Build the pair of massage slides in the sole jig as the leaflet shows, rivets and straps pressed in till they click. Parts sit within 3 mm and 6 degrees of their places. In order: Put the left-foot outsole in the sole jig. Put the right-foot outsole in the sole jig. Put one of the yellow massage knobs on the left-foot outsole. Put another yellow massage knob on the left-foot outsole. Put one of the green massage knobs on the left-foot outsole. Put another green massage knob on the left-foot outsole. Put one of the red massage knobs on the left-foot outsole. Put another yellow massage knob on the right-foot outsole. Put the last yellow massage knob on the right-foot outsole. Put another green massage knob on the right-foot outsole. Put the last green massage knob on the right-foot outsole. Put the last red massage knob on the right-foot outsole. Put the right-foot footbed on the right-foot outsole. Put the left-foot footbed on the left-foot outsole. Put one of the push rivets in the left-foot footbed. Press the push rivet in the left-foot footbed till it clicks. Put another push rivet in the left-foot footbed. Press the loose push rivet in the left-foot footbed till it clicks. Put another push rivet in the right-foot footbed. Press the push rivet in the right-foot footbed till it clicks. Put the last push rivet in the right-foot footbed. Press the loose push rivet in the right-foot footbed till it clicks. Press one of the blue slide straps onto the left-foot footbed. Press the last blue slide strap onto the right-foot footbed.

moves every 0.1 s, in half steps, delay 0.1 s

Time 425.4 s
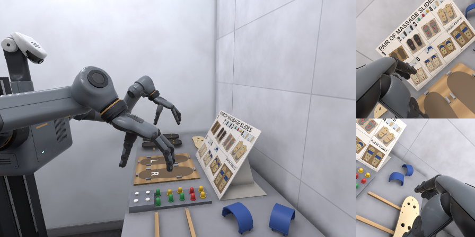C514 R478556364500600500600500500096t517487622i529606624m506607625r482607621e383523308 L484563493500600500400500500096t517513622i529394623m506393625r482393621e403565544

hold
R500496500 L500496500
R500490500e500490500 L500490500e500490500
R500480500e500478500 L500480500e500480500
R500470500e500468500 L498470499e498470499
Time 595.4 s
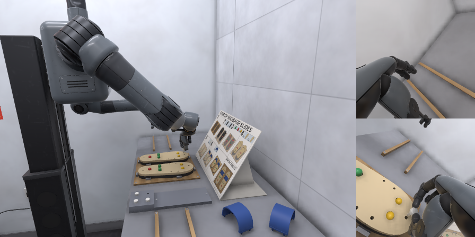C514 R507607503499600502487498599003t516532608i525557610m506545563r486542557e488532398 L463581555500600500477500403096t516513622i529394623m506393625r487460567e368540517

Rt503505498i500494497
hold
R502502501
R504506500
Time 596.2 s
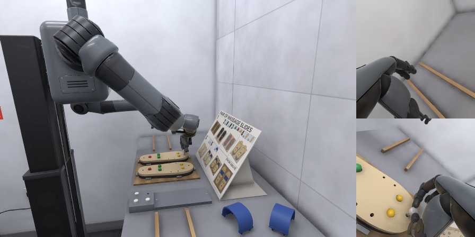C514 R507609503500600502488498599003t518532608i525557610m506545563r486543557e487532399 L463581555500600500477500403096t516513622i529394623m506393625r487460567e368540517

R500512500
R500512500
R500512500
R498510499
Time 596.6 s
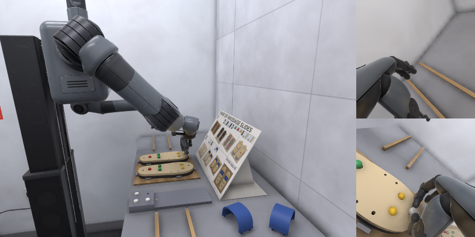C514 R508612503500600502488498599003t518532608i525557610m506545563r486543557e486533400 L463581555500600500477500403096t516513622i529394623m506393625r487460567e368540517

R498510499
R498512499
hold
R500500500i500494496
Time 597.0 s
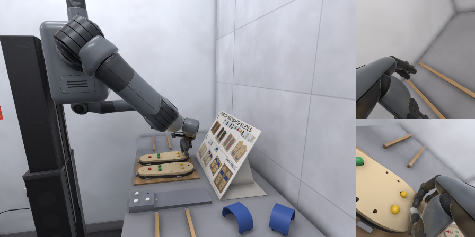C514 R507614503500600502488498599003t518532608i525557610m506545563r486543557e485533401 L463581555500600500477500403096t516513622i529394623m506393625r487460567e368540517

Rt501507498i499493496
R500500500
Rt501507497
hold
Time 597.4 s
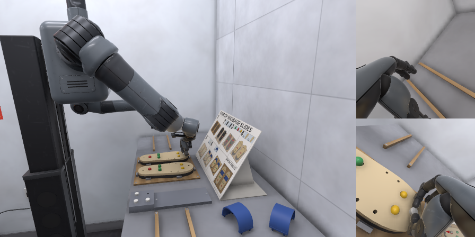C514 R507614503500600502488498599003t517532608i525557609m506545563r486543557e485533401 L463581555500600500477500403096t516513622i529394623m506393625r487460567e368540517

hold
Rt501505498i499495497
Rt501502499i500498499
Rt500499500i500501500
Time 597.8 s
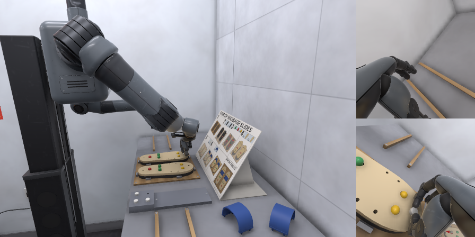C514 R507614503500600502488498599003t517532608i525557609m506545563r486543557e485533401 L463581555500600500477500403096t516513622i529394623m506393625r487460567e368540517

R500498500
Rt500498500i500502500
Rt500497500i500503500
Rt500494500i500506500m500500501r500499501
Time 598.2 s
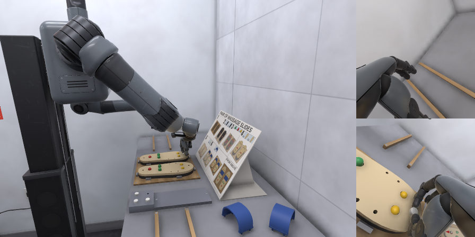C514 R507614503500600502488498599005t517530608i525558610m506545563r486543557e485533401 L463581555500600500477500403096t516513622i529394623m506393625r487460567e368540517

Rt500496500i501507500m500499505r500499505
Rt500499500m500500506r500497506
Rm500500506r500498507
Rm500500506r500499505
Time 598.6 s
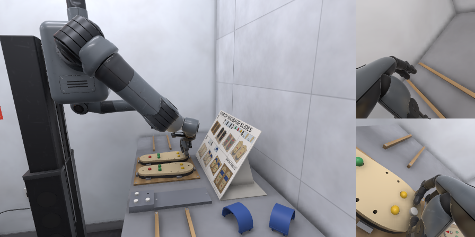C514 R507614503500600502488498599012t517526608i526565610m506544567r487542561e486533401 L463581555500600500477500403096t516513622i529394623m506393625r487460567e368540517

Ri500500499m500499505r500500504
R500498500m500499504
R500492500
R501486498
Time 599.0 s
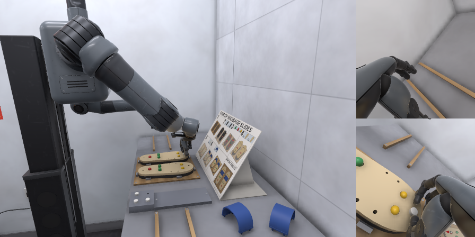C514 R507613503500600502488498599012t517527608i526566609m506544574r487541566e486533401 L463581555500600500477500403096t516513622i529394623m506393625r487460567e368540517

R501484498
R500486500
hold
R500498500
